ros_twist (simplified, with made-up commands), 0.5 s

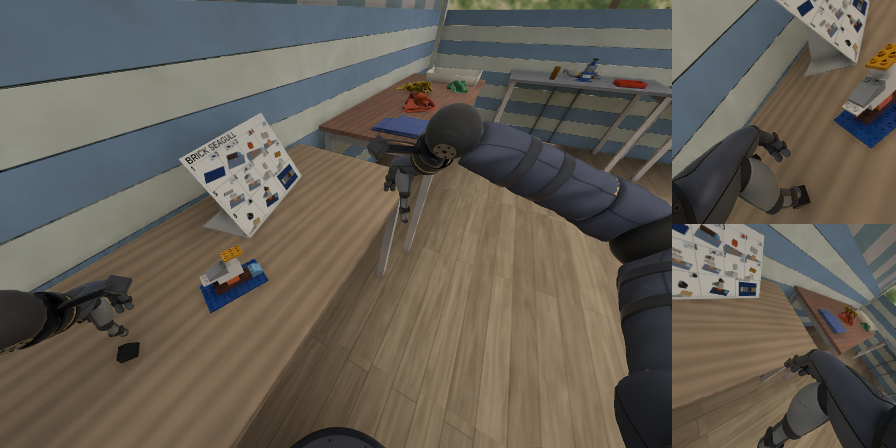R 547 -195 242, 0 0 -100, 100 0 0, 96, tips 15 -12 123, 21 106 124, 4 106 125, -13 107 122, -28 104 102. L 403 392 105, 1 1 -100, -91 -41 -2, 43, tips 15 -18 125, 24 -75 126, 6 -76 125, -10 -40 66, -22 -39 59. Base. Camera 133 -9 561, 74 -8 -67, -11 -99 0

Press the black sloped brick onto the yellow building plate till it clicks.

right_twist: {linear: {x: 0.000, y: 0.000, z: 0.000}, angular: {x: 0.00, y: 0.00, z: 0.00}}
right_gripper: {position: 0.096}
right_thumb: {thumb_x: 0.000, thumb_y: 0.000, thumb_z: 0.000}
right_index: {index_x: 0.000, index_y: 0.000, index_z: 0.000}
right_middle: {middle_x: 0.000, middle_y: 0.000, middle_z: 0.000}
right_ring: {ring_x: 0.000, ring_y: 0.000, ring_z: 0.000}
right_little: {little_x: 0.000, little_y: 0.000, little_z: 0.000}
left_twist: {linear: {x: -0.044, y: 0.057, z: -0.087}, angular: {x: -0.01, y: 0.02, z: -0.10}}
left_gripper: {position: 0.044}
left_thumb: {thumb_x: 0.000, thumb_y: 0.000, thumb_z: 0.000}
left_index: {index_x: 0.000, index_y: 0.000, index_z: 0.000}
left_middle: {middle_x: 0.000, middle_y: 0.000, middle_z: 0.000}
left_ring: {ring_x: 0.000, ring_y: 0.000, ring_z: 0.000}
left_little: {little_x: 0.000, little_y: 0.000, little_z: 0.000}
cmd_vel: {linear: {x: 0.000, y: 0.000}, angular: {z: 0.000}}
